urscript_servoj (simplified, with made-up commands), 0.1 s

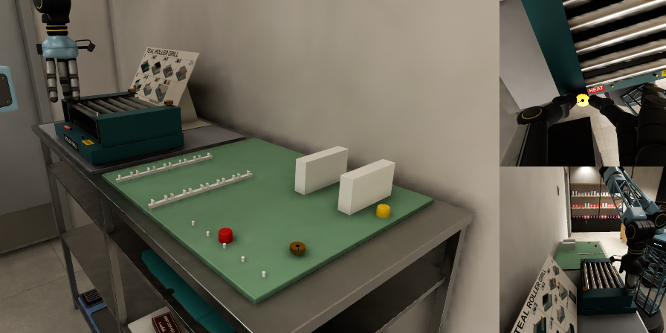R joints 16 51 61 117 -60 52 -151, 558 285 167, 0 0 -100, -64 -77 0, 19, tips 0 -23 175, 30 109 169, 0 20 178, -30 113 166. Torso joints 672. Base. Camera -227 -853 384, 81 47 -36, 50 -86 0
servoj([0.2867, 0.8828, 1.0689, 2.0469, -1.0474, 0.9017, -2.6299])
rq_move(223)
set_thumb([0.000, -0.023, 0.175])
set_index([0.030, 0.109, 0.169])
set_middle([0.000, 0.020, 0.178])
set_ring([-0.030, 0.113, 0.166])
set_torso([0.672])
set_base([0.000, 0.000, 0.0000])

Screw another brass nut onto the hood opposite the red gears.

servoj([0.2465, 0.8299, 1.0016, 2.0469, -0.9813, 0.8481, -2.3011])
rq_move(247)
set_thumb([0.000, -0.014, 0.172])
set_index([0.030, 0.108, 0.170])
set_middle([0.000, 0.005, 0.173])
set_ring([-0.030, 0.105, 0.171])
